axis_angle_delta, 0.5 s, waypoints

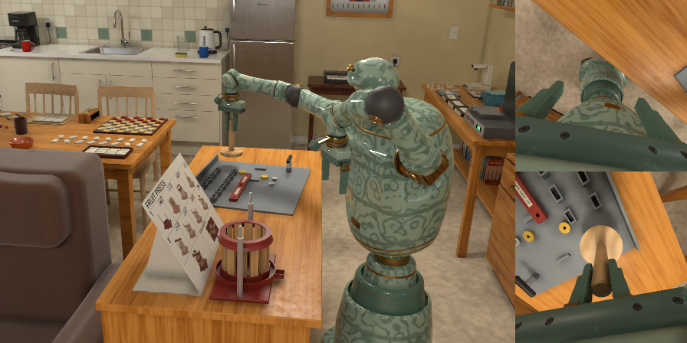R 387 -730 191, 1 -1 -100, 69 -72 1, 23. L 288 72 226, 0 0 -100, 0 -100 0, 110. Base. Camera 1004 1461 832, -30 -89 -35, -95 31 2

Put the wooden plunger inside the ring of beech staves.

right position: 0.0 0.0 0.7; rotation: -0.84 -0.06 0.55 0.1; gripper: 0.0
left rotation: -0.61 -0.78 -0.11 0.1
base: 0.0 -0.1 0.0
